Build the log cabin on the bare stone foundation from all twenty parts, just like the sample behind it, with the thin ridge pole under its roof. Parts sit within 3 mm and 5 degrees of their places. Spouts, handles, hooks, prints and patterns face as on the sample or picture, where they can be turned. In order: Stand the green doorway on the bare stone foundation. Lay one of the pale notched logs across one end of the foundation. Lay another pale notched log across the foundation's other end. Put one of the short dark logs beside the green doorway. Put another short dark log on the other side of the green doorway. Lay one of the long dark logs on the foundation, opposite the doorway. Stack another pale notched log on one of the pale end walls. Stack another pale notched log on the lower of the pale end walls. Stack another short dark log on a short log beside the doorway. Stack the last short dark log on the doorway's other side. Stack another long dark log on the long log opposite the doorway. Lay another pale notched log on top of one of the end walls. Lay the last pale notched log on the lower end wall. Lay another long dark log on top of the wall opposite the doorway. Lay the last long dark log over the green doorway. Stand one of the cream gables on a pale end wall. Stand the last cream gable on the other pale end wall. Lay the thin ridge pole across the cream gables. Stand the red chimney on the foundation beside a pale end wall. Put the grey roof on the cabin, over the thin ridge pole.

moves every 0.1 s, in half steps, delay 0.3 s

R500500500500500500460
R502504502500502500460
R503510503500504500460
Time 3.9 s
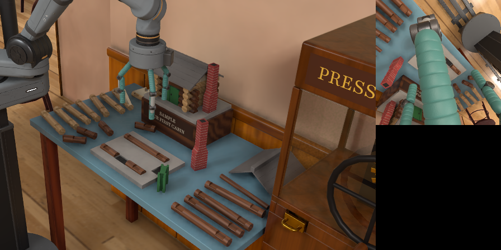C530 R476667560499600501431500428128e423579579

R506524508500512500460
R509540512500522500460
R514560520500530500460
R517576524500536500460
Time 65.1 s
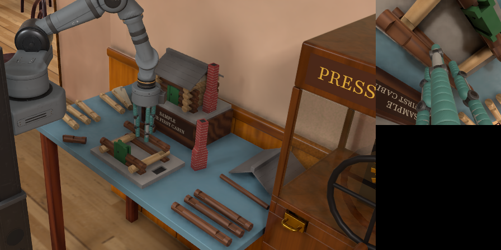C530 R471731626498600500430499428039e445604624

R502516498500500502500
R500522500
R500524500
R500520500
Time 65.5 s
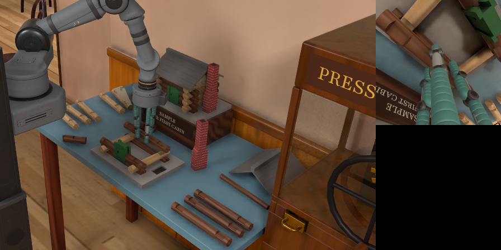C530 R471733626497600500430498428039e446606624

R500514500
R500512500
hold
hold
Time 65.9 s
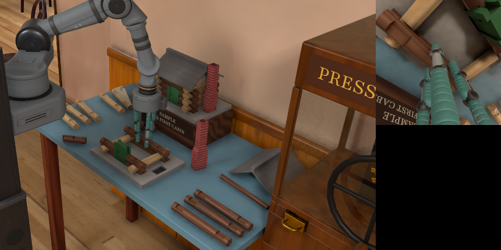C530 R471737626497600499431497428039e448610624

hold
R500500500500500500515
hold
hold
hold
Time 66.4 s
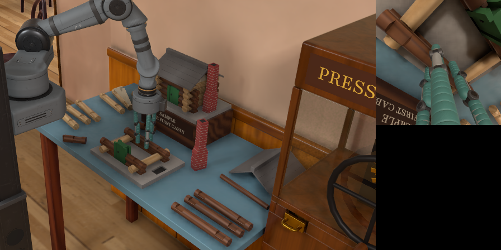C530 R471738626497600499430498428039e448610624

hold
hold
hold
hold
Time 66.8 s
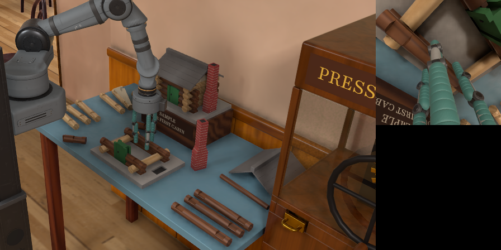C530 R471738626497600499430498428054e448610624

R500494500
R500484500
R497466503
R493452513
R481452537500502500500
R469460563
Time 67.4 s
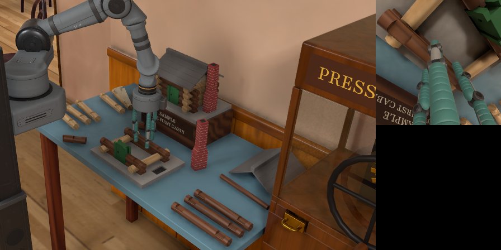C530 R471734626497600499430498428054e447607624

R458470587500504500500
R451476598500506500500
R448482601
R450484604500504500500
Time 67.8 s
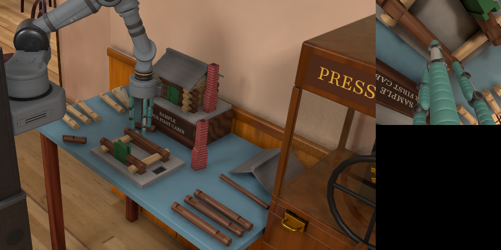C530 R465726639498600499429498429054e438600632

R450488604500506500500
R448492603502506500500
R448494603502504500500
R450496604502504500500e453518553
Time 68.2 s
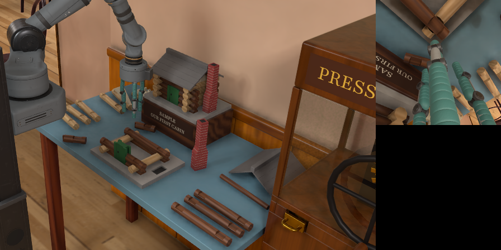C530 R455722658498600499427498432054e429599642

R450500604502504498500
R448504603502506498500
R448506603
R452508602502504500500
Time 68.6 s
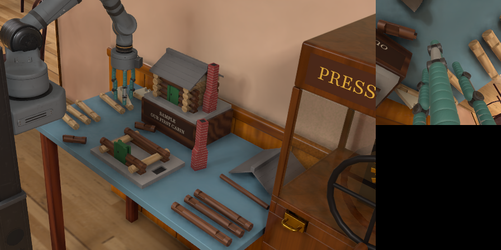C530 R443721683499600499424498435054e416602657

R453516598502506500500
R457526589
R469546563502502498500
R484564535502502498500
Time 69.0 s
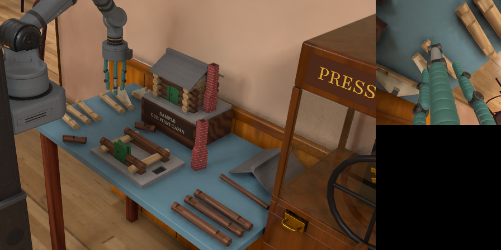C530 R432723704499600498421498438054e409609669

R495560515
R501540504
R502520498
hold
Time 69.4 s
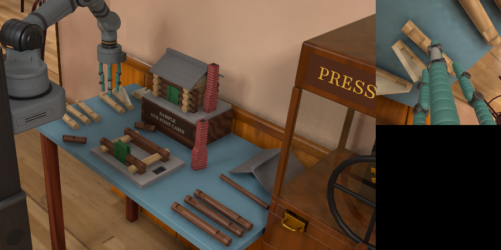C530 R427735714500600498421499439054e407620677

hold
R502500500
R502502500
R502510500500500502500
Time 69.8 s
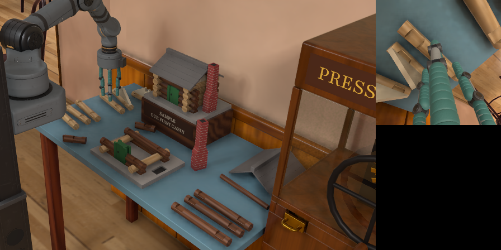C530 R427737714500600499421499439054e407622677

R502520500502500502500
R502522500
R500520500
R498520500
R498522500
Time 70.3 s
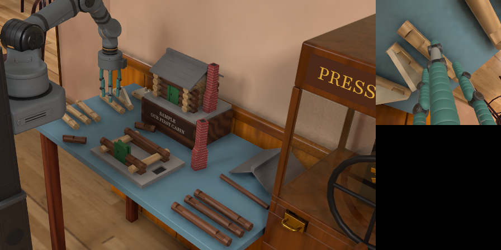C530 R428740714499600500420499439054e409625677

R500520500
R502514500
R500508500
hold
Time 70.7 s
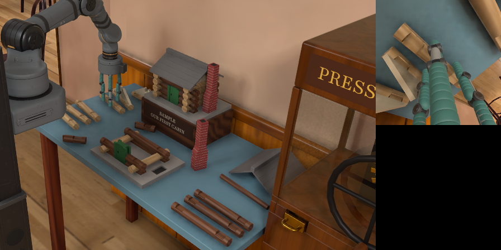C530 R428745714499600500421499439054e409628678

hold
hold
R500500500500500500475
hold
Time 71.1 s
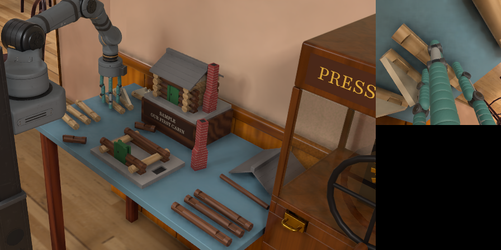C530 R428746714499600500421499439054e409629678

hold
hold
hold
hold
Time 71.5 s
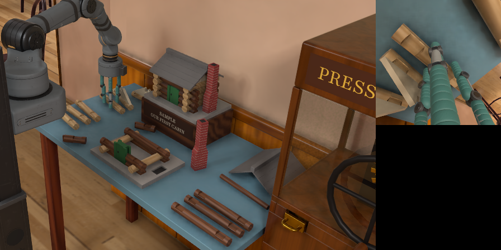C530 R428746714499600500421499439043e409629678

hold
hold
R500498500
R500492500
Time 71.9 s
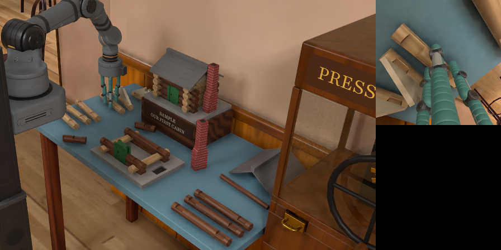C530 R428746714499600500421499439039e409629678

R500480500
R500458498
R500440490500496500500
R502434464498486500500
